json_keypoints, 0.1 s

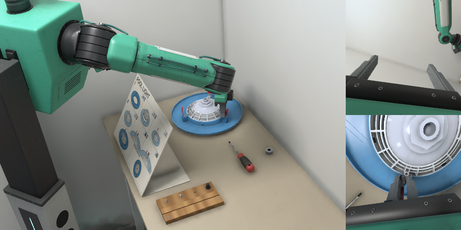R 599 -406 48, 0 0 -100, 97 24 0, 13. L 412 -59 407, 57 -78 27, 14 -23 -96, 110. Base. Camera -864 -1083 1202, 69 44 -58, 47 -88 -10
{"right": {"points": [599.0, -405.3, 168.1, 582.9, -409.7, 48.1, 615.0, -401.7, 48.0]}, "left": {"points": [343.8, 33.8, 374.9, 421.5, -74.1, 344.1, 403.2, -44.7, 469.4]}, "base": [0.0, 0.0, 0.000]}

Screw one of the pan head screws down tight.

{"right": {"points": [599.7, -405.0, 167.7, 586.2, -407.7, 47.7, 612.8, -402.9, 47.7]}, "left": {"points": [343.7, 34.0, 375.1, 421.3, -73.9, 344.2, 403.1, -44.6, 469.5]}}
